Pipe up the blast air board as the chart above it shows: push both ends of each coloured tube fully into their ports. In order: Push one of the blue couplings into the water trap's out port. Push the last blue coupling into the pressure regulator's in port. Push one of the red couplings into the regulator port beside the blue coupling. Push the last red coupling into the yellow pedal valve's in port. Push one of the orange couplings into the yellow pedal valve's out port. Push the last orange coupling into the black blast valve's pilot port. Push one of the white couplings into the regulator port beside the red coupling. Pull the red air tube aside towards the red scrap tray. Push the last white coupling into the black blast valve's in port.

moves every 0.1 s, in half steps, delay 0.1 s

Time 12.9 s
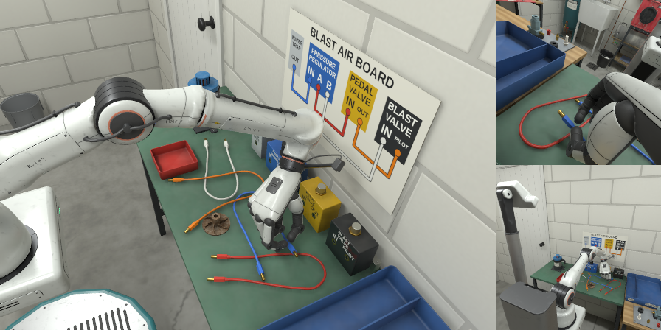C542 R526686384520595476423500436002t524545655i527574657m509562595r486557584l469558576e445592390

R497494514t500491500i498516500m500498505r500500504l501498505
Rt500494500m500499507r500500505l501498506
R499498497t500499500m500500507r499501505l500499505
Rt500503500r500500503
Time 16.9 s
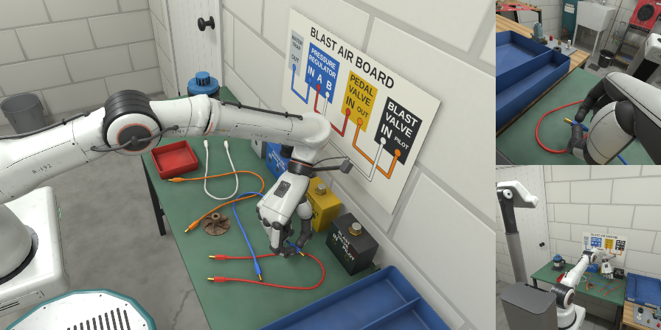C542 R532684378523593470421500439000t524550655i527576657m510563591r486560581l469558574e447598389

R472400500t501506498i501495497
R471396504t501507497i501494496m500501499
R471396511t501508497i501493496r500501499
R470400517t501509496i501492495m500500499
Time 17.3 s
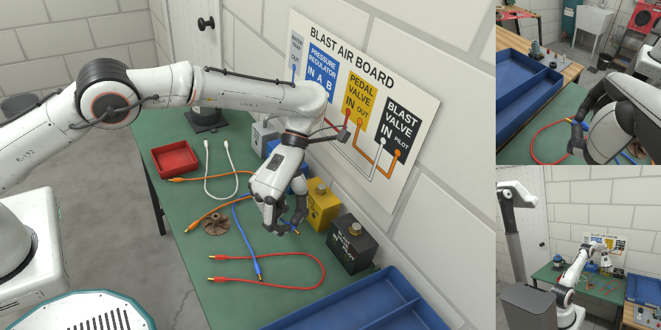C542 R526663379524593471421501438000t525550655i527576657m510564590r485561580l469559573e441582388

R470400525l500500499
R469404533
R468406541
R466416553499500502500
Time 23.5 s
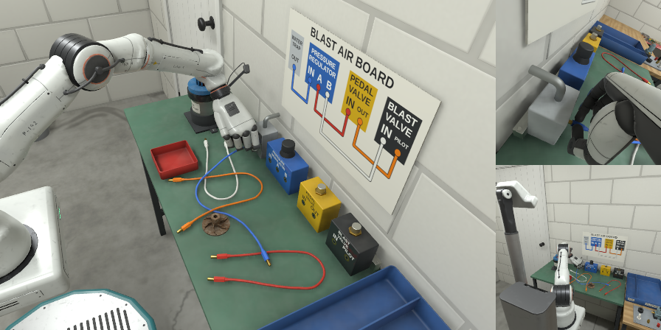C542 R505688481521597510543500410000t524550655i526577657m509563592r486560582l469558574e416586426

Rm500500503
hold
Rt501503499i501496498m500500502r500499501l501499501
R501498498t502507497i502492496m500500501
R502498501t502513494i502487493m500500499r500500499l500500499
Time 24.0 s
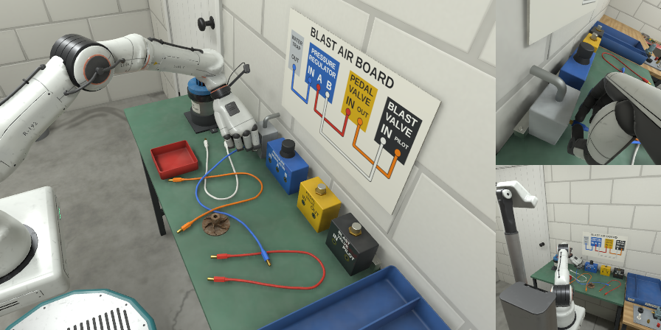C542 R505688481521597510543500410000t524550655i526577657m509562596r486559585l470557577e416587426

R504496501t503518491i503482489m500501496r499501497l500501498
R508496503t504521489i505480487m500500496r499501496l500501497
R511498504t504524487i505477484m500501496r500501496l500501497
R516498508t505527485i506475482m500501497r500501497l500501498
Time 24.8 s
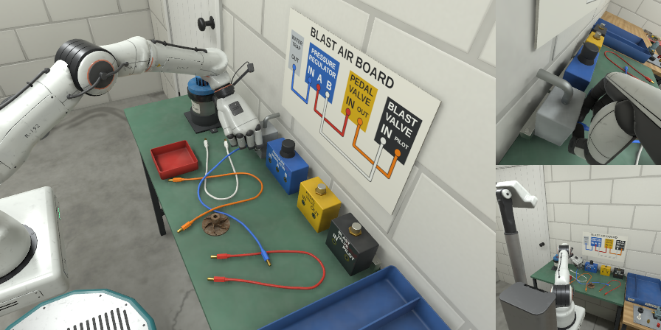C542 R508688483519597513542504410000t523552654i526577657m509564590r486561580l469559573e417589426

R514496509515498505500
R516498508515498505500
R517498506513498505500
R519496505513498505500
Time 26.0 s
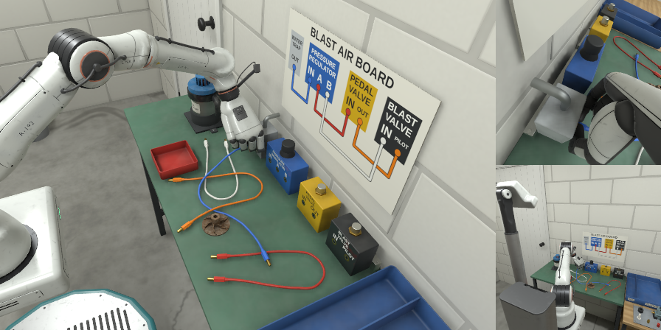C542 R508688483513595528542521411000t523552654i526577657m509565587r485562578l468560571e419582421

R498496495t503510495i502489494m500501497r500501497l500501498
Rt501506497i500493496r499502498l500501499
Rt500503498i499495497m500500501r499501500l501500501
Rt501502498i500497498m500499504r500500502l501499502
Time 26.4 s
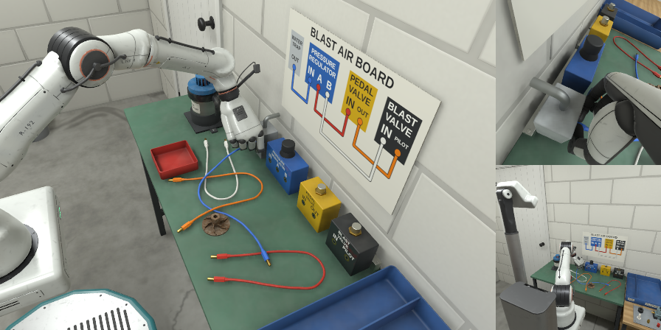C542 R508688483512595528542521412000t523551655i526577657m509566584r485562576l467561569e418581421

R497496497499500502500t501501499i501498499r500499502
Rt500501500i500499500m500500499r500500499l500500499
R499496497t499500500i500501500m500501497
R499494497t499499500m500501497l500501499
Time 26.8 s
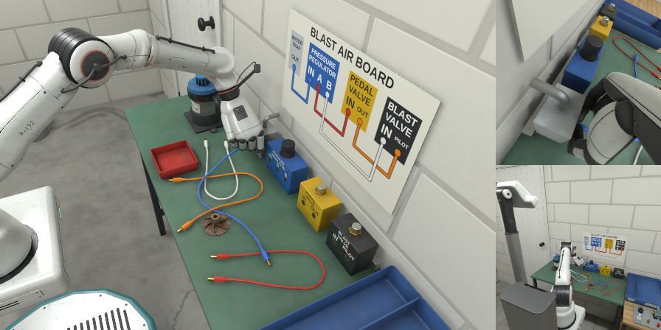C542 R508688483512595528542521411000t524550655i526577657m509565586r486562577l468561570e419581421

R497490497501500498500t500498500i500502500
R491482497496500492500t500497500i499503500
R486476497492500486500t501495500i499508499m500498506r500497503l501499502
R479472494487500483500i499509499m500497511r500497508l501498505
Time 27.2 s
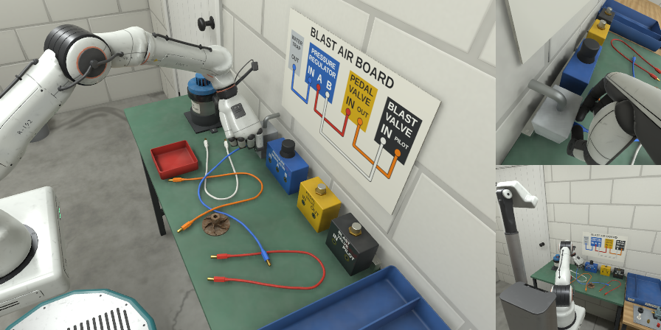C542 R507685482515595526542518411004t523548655i526580657m509566584r486562576l467561569e417579420

R476468491486500480500t500499500m500497514r500497511l502496510
R475468493486502480500t500501500i500502500m500500508r500499506l502496509
R477472492489502483500m499500508r500499508l501499504
R485484494493502491500m500498505r500499506l500500502
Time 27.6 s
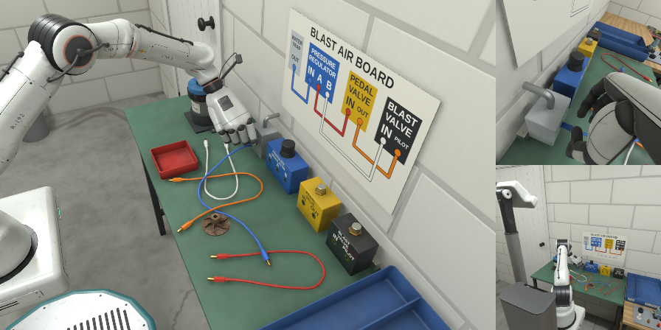C542 R503679481528594517544503410008t524546655i525588656m509563599r486558587l469556580e411575422

Rm500499505r500499504l501500502
Rm500500503r500500502l501500502
Rr500500502l501500502
Rl500500502
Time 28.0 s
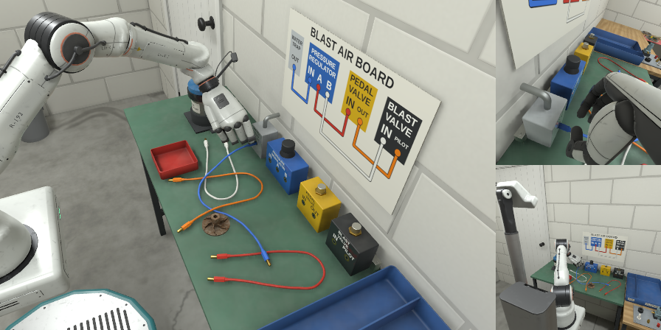C542 R502678480531594515543500410007t524546655i525588657m509561605r486557593l469557582e409574422

Rl500499502
R499500497
Rl501499501
hold
R497498497
hold
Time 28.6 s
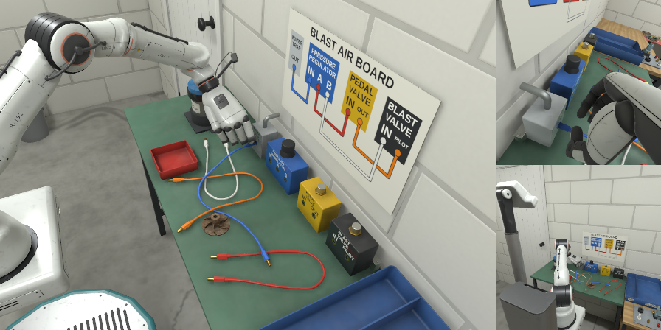C542 R502678480531594515543500410007t524546655i525588657m509561605r486557594l470555584e410574423

hold
R491482473500506500500t500498500i499502500
R485470448499516502500
R487464431501526503500
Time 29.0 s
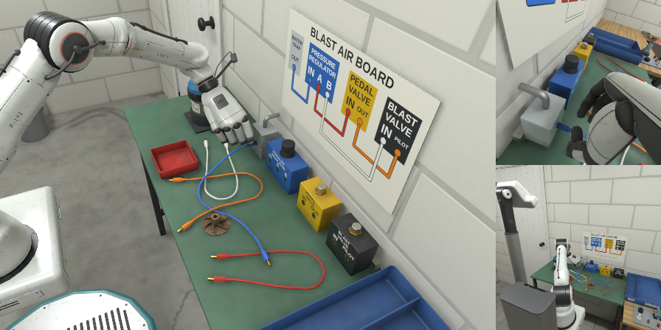C542 R501677478531594514542500409008t524546655i525588657m509561605r486557594l470555584e409573422

R491472424501532503500
R497478422499536502500
R502482424499536502500
R505486427499536502500
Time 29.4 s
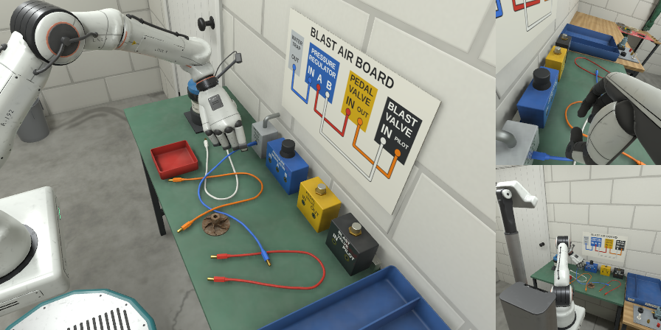C542 R499671463532594508521501402010t524544655i525590657m509562605r486557594l470555584e409567416

R509490429500536500500
R510494431500538500500
R510494433499538502500
R512496432499536502500
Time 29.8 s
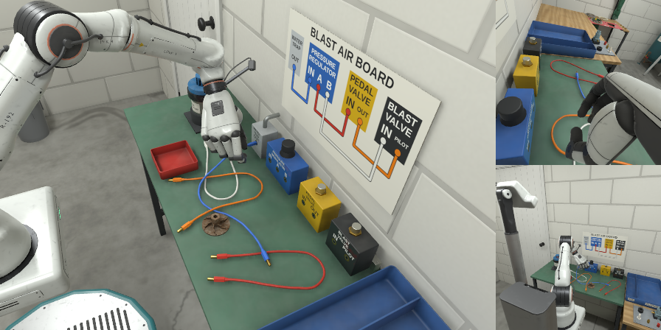C542 R500669447533594500494502400010t524544655i525590657m509562605r486557594l470555584e413566412

R513498435500536500500
R513500435500536500500
R512502438500536500500
R513502436500536500500
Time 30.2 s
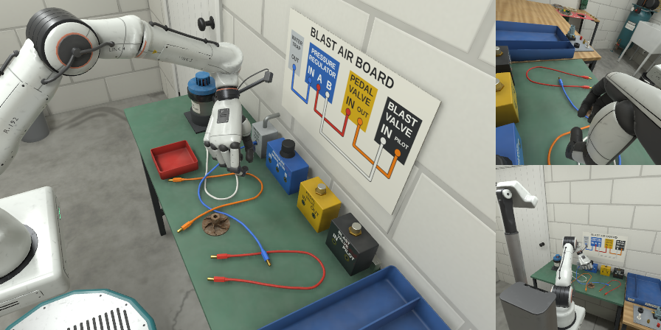C542 R503668433531595491467502405010t524544655i525590657m509562605r486557594l470555584e419568409

R514504439500536500500
R516504440500536500500
R516508440500536500500
R515508442502534501500
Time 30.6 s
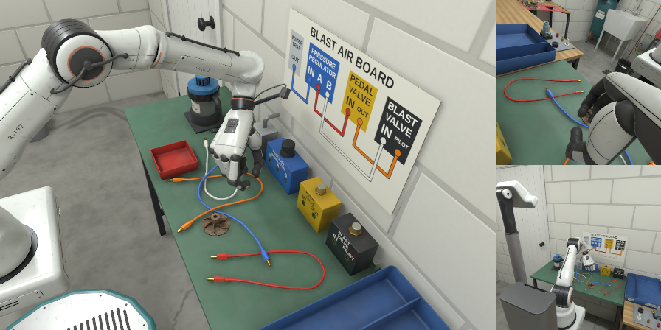C542 R506669420528595483443502418010t524544655i525590657m509562605r486557594l470555584e426572404

R514512443502534501500
R515512442500534500500
R515516442500534500500
R515518442500536500500
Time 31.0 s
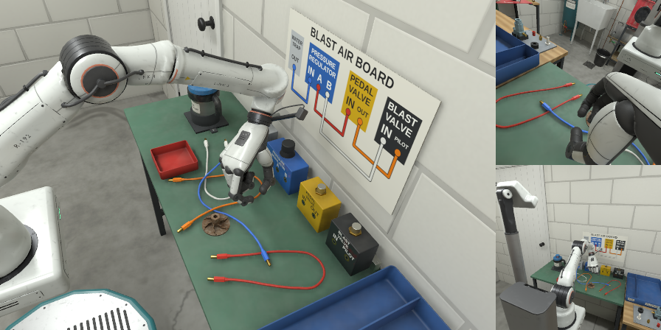C542 R509672408522595477423502436010t524544655i525590657m509562605r486557594l470555584e433577399

R516524444502536501500
R516534444502534501500
R514540445499532502500
R509542457499522502500
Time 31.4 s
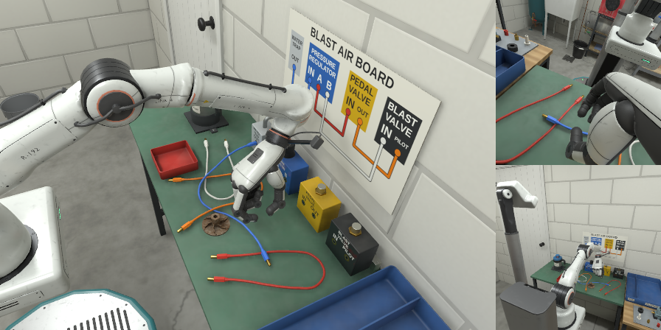C542 R513678395515595473409502459010t524544655i525590657m509562605r486557594l470555584e441586393

R507540470499512502500
R503524486
hold
hold
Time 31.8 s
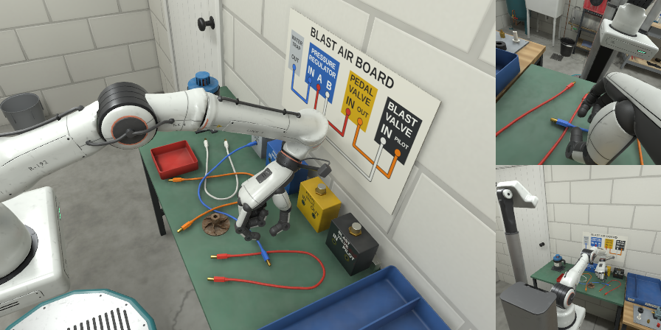C542 R514686388509595470405500470010t524544655i525590657m509562605r486557594l470555584e446595389

hold
hold
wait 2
R497498501
hold
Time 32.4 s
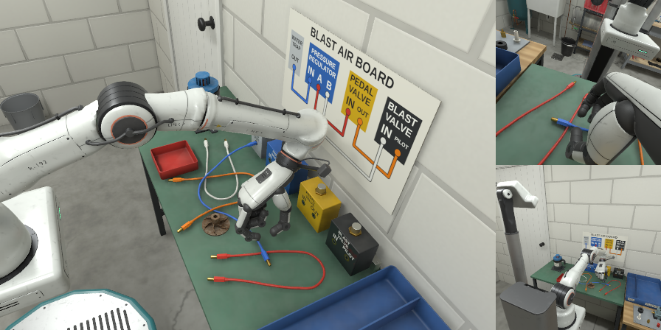C542 R514686388510595471405500469010t524544655i525590657m509562605r486557594l470555584e446594389

R498498499
hold
hold
R500506483500494500500
R499514468500490500500
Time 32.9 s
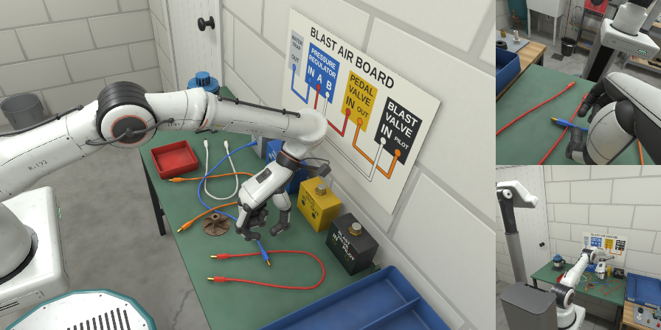C542 R515686388510595471405500469010t524544655i525590657m509562605r486557594l470555584e446594389

R498522465500490500500
R497526473500492500500
R498530482500494500500
R499528491
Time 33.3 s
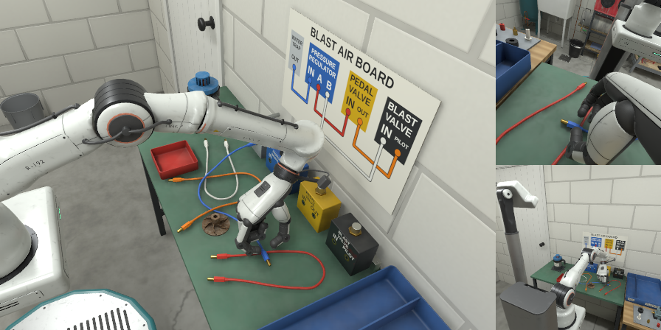C542 R515691382512595471407500462010t524544655i525590657m509562605r486557594l470555584e446592388

R497524497
R498520499
R498510499
hold
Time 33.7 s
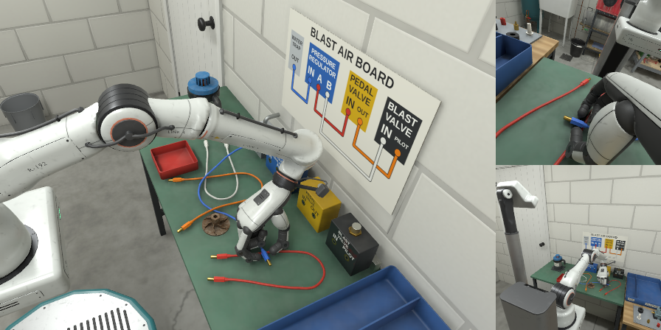C542 R515697381512595471408500462010t524544654i525590657m509562605r486557594l470555584e447594388

hold
hold
R497498501t500506500i500495500
hold
R497498501i501495500
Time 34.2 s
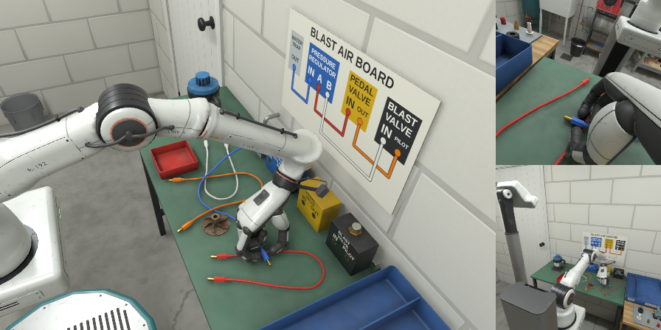C542 R515697381512595471408500462009t524545655i525589657m509562605r486557594l470555584e447594388

Ri501494500
Rt500502500
Rt500502500i500494499
Rt500503500i500494499
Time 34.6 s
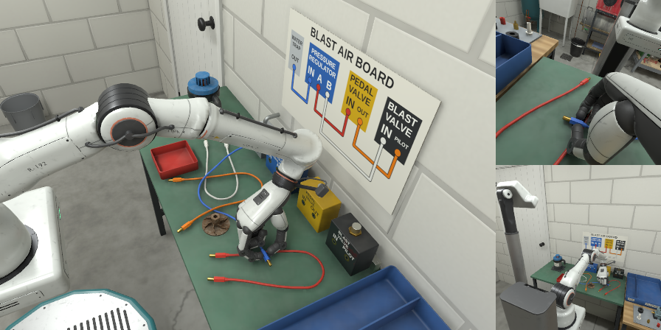C542 R514697381512595471408500462000t524550654i526582657m509561605r486557594l470555584e446594388

Rt500499500i500499500
R498492499t501502498i501497498m500500499r500500498l500500499
R498486499t501503498m500500496r500500496l500501497
R498480499t501504499i501496498r500500496l501501497
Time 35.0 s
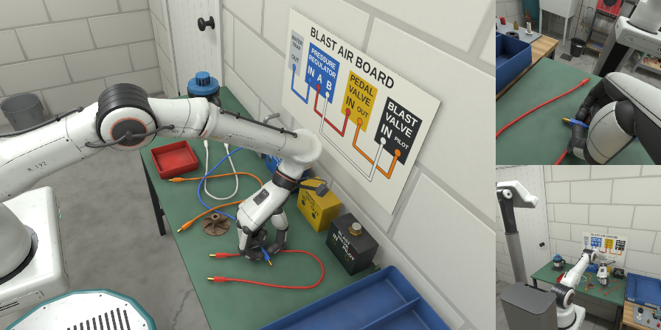C542 R514696381512595471408500462000t524551654i526579657m509561605r486557594l470555584e446594388

R498478499t500504499i500496498m500500495r500500496l501501496
R498474499t500503499i500496499m500500495r500500496l501501497
R498474499m500500496r500500496l500501497
R498472499m500500496r500501496l500501497
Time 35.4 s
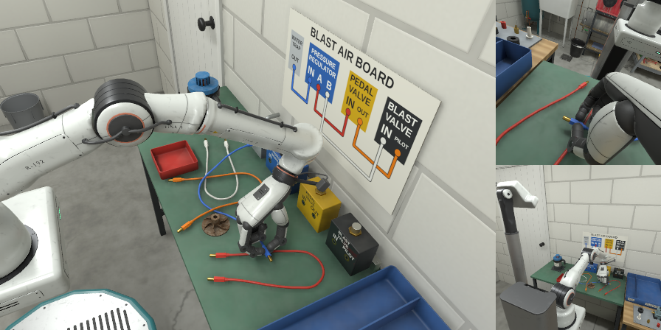C542 R514692382512595472408500462000t525552654i526579656m509562598r486557588l470557579e445591387

R498474499m500500496r500501496l500501497
R498482499
Rm500501497r500501497l500501497
hold
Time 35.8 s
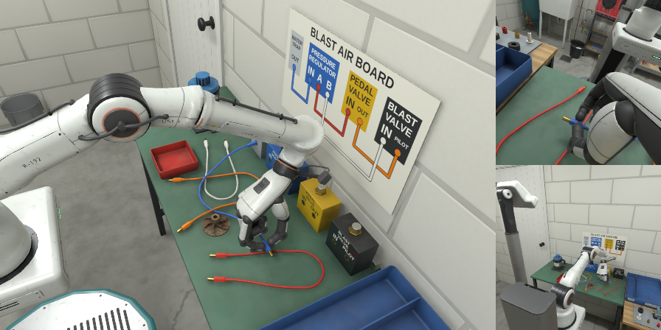C542 R514687382512595472408500462000t524552654i526578657m509562594r486558584l469558576e445589387

Rm500502498r499502498
R500494500
R506468502501500496500
R511438506503500491500
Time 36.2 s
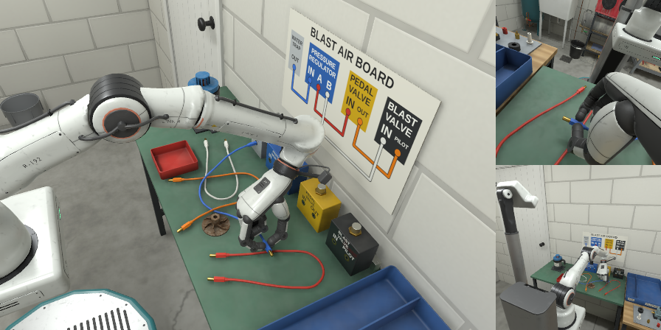C542 R515687382512595471408500462000t524552654i526578657m509564591r486559581l469559573e445589387

R513414516505498487500t500504498m500500499r500501499
R513406528506496485500
R509408546506492485500
R501420562504488489500
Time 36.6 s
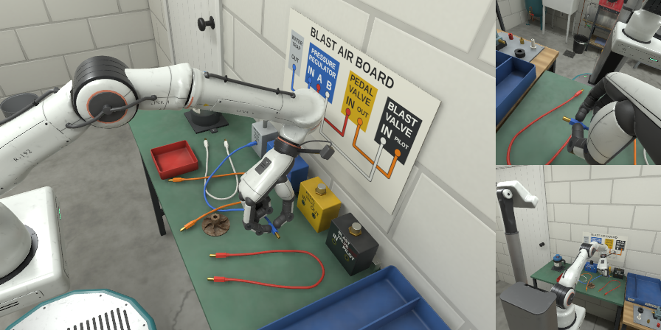C542 R518670386521594475409510460000t524552654i526578657m509564590r486560581l469559573e440579387

R490438579503486491500i501495497r500501499
R484458590503484492500t501505498i501494496l500500499
R479476597502482494500t501506498m500500499
R475494597501482498500t501507497i501493495
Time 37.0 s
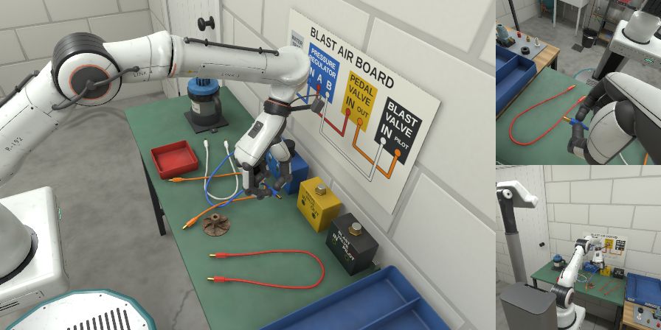C542 R518656403531593481415518451000t524552654i526578657m509564590r486561580l469559573e433572392

R473506590500478500500t501506498i501494496
R477512575498472499500t501505498i501494497
R482514555496468499500t501506498
R485512541496464501500t501507497i502493496
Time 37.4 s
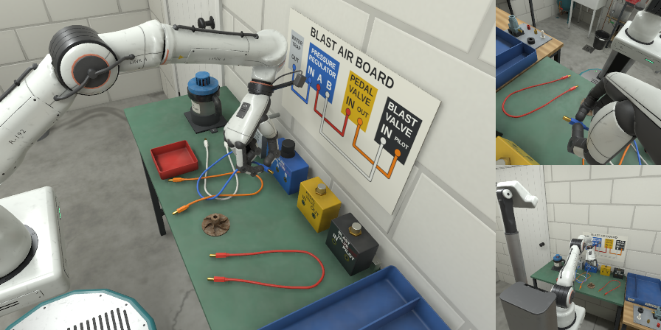C542 R513657422535593485424518437000t524552654i526579657m509564589r486561580l468559572e428572401

R489510530496464501500i502492495
R488508526494464500500t501508497i502491495
R489510524494464500500
R492510523496464501500
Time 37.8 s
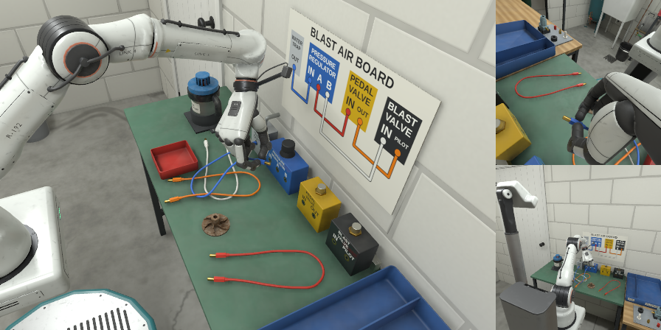C542 R510660430538592491444515418000t525552654i527579657m509564589r486561580l468559572e423569405

R492510521496464501500
R491510518494462500500
R491510518493464502500
R491510518495464502500
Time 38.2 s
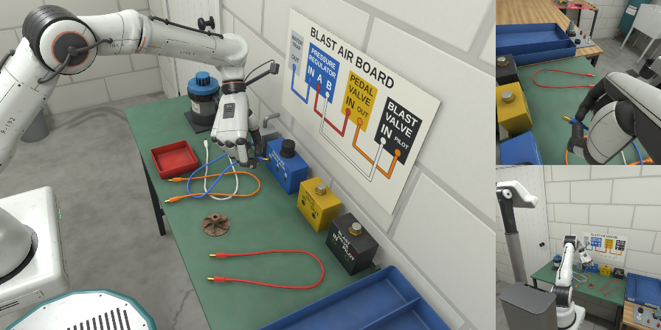C542 R509663436539592498469511406000t525553654i527579657m509564589r486561580l468559572e417565406

R494512517495464502500
R494512517496464501500
R494514517495464502500
R493514519495462502500
